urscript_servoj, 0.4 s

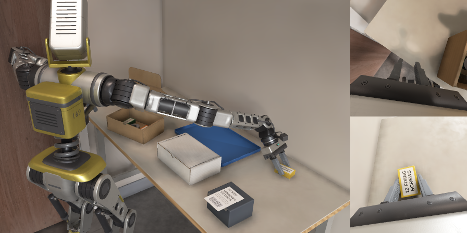R joints 50 68 -67 31 54 -63 88, 301 -800 18, -23 -57 -79, -93 37 0, 44. L joints 92 55 -114 134 51 -68 79, 379 178 75, 39 -5 -92, -17 -99 -2, 31. Torso joints 403. Base. Camera -962 -825 865, 82 33 -46, 38 -93 1
servoj([0.8707, 1.1799, -1.1684, 0.5453, 0.9510, -1.1047, 1.5383]) # right
rq_move(153) # right
servoj([1.6102, 0.9592, -1.9928, 2.3357, 0.8962, -1.1921, 1.3776]) # left
rq_move(182) # left
set_torso([0.403])
set_base([0.000, 0.000, 0.0000])

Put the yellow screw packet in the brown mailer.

servoj([0.8770, 1.1911, -1.1839, 0.5639, 0.9591, -1.1103, 1.5463]) # right
rq_move(160) # right
servoj([1.6217, 0.9591, -1.9968, 2.3380, 0.9047, -1.1912, 1.3776]) # left
set_torso([0.424])
